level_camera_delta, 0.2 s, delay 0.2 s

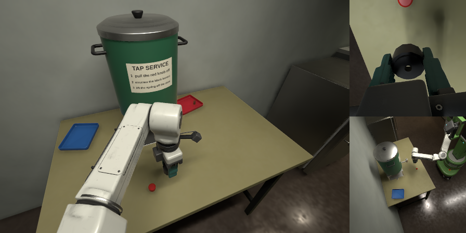R -19 488 308, 0 100 1, -43 -1 90, 43. Base. Head -20 40. Camera 605, 0 64 76, 100 0 0

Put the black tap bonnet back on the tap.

R497398512499469500490 B500500500
